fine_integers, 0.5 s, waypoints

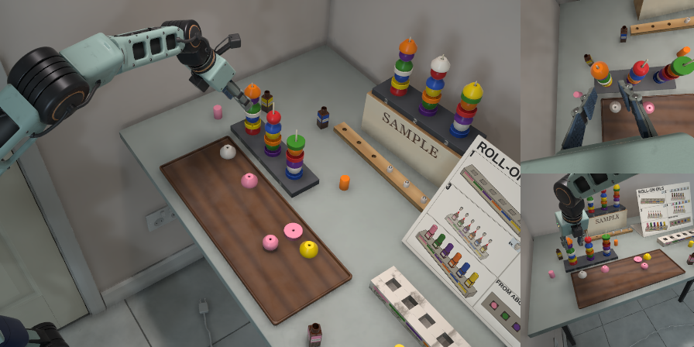R 786 142 173, 50 5 -87, 12 -99 1, 50. Camera 197 -749 1091, 39 53 -75, 80 -60 -1
78643,14230,17258,-30082,-1835,-8078,4987

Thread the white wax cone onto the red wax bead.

74524,13645,6288,-30000,-2025,-7948,4987
